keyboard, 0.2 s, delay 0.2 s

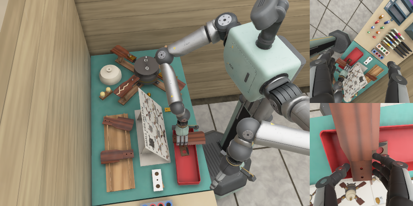R 150 1502 752, 1 100 -9, 5 -9 -99, 55, tips 0 -38 145, 23 35 146, 0 35 147, -23 35 147. L 275 1066 376, 0 100 0, -74 0 -67, 126, tips 0 76 145, 23 -74 147, 0 -74 147, -23 -74 147. Base. Camera 1565, 0 83 56, 100 0 0

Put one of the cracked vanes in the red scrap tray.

R> x20 thumb 0 11 -3 index 0 -6 -2 middle 0 -6 -2 ring 0 -6 -1
